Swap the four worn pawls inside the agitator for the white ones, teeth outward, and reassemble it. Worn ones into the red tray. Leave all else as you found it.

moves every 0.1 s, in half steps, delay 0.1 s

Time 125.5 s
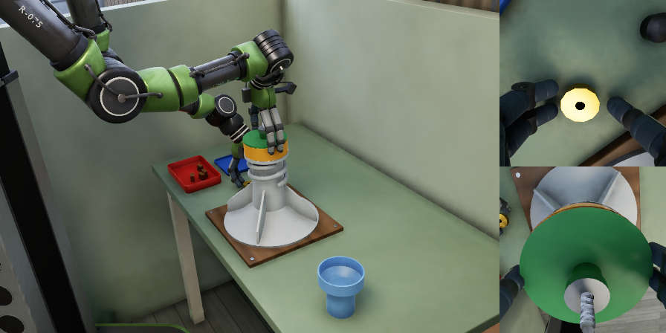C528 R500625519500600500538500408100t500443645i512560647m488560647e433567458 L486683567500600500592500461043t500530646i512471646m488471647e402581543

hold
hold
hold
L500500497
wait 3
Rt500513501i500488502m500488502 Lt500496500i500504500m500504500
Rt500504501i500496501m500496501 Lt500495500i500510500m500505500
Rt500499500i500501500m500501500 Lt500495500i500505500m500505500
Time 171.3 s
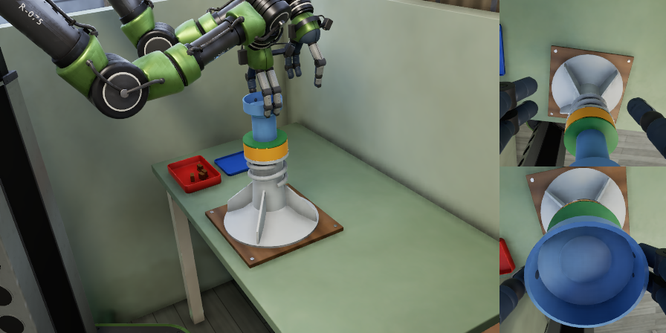C528 R500603519501600500538500408083t500452644i512551646m488552646e434565459 L528596543500600500550500413080t500549646i512453647m488452647e440572547

R497494495 L498498499
hold
hold
hold
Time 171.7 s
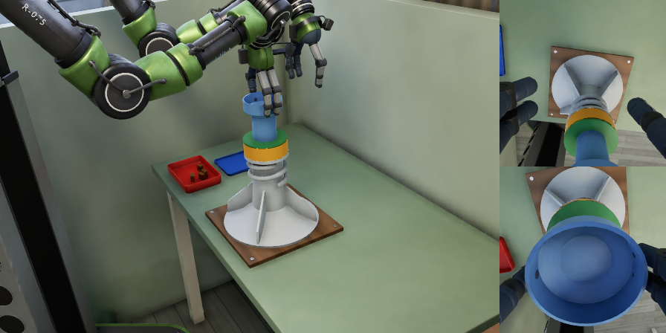C528 R500602519500600499538499408083t500452644i512551646m488552646e434566459 L528596544500600500550500413080t500549646i512453647m488452647e439572547

hold
hold
R497498498
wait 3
R497498498500500500500
hold
hold
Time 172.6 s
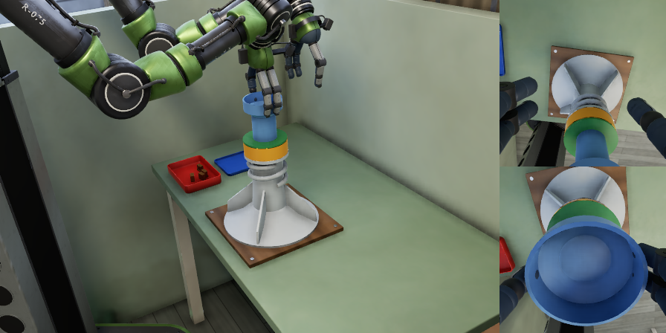C528 R500602519500600499538499408083t500452644i512551647m488552646e434566459 L528596544500600500550500413080t500549646i512453647m488452647e439572547

hold
Rt500536493i500471497m500470497
Rt500518499i500486500m500485500
Rt500499500i500500501m500500501
Rt500498500i500501500m500502500
Rt500498500i500503500m500503500
Rt500497500i500503500m500503500
Rt500490500i500509500m500508500
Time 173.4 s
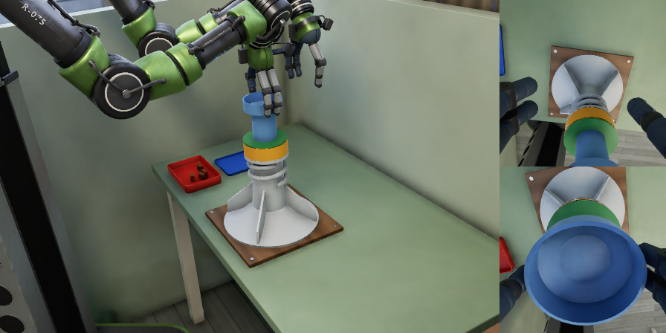C528 R500602519500600499538499408089t500448644i512554647m488554646e434565459 L528596543500600500550500413080t500549646i512453647m488452647e439572547

Rt500489500i500506500m500505500
Rt500493501i500502500m500502500
Rt500499501
hold
R497490498
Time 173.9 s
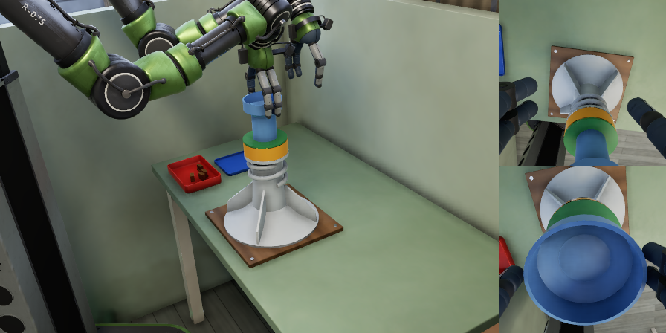C528 R499602519500600499538499408103t500439645i512559647m488559647e434565459 L528596544500600500550500413080t500549646i512453647m488452647e439572547

R498476496
R498454496
R498434496502502501500
R510422487502508501500
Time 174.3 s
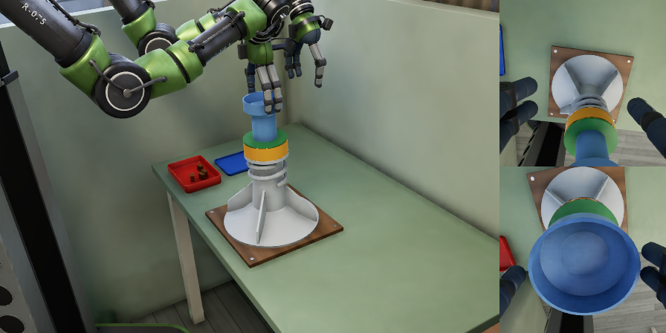C528 R500598519500600499538500408102t500440646i512559647m488559647e435565459 L528596544500600500550500413080t500549646i512453647m488452647e439572547

R531422474500518500500
R556422458500528500500
R578418447500536500500
R585416440500538500500
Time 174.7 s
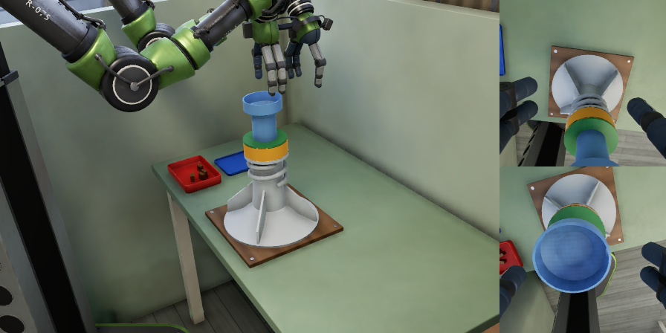C528 R505586515500600500529500404102t500440646i512559647m488559647e439563459 L528596544500600500550500413080t500549646i512453647m488452647e439572547

R583420443500538500500
R566434452500532500500
R546450465500526500500
R526470477498518499500
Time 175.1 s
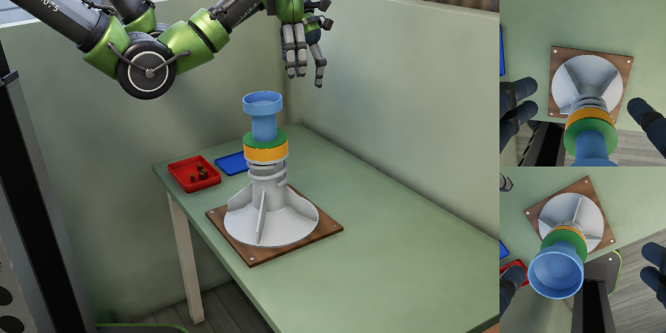C528 R518575507499600500510500400102t500440646i512559647m488559647e448557458 L528596543500600500550500413080t500549646i512453647m488452647e439572547

R513482487
hold
hold
hold
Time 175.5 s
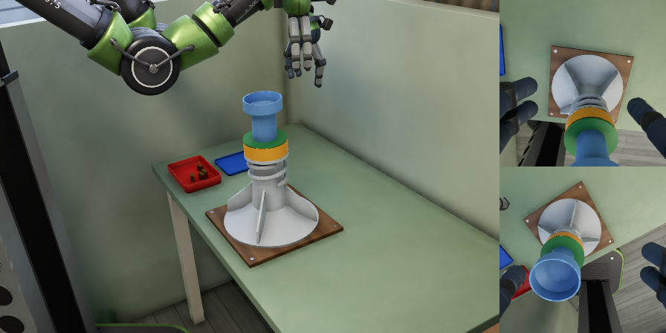C528 R520572505500600500504500400102t500440646i512559647m488559647e450555457 L528596544500600500550500413080t500549646i512453647m488452647e439572547

hold
hold
hold
hold
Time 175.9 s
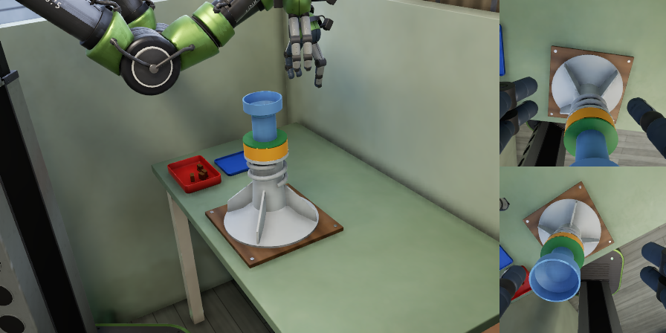C528 R521572505500600499504499400102t500440646i512559647m488559647e450555457 L528596544500600500550500413080t500549646i512453647m488452647e439572547

hold
hold
hold
hold
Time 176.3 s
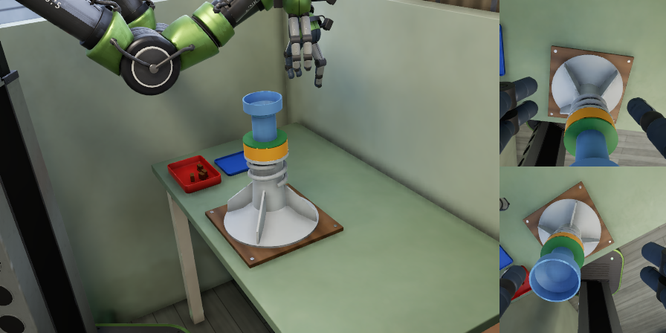C528 R521572505500600499504499400102t500440646i512559647m488559647e450555457 L528596544500600500550500413080t500549646i512453647m488452647e439572547

done
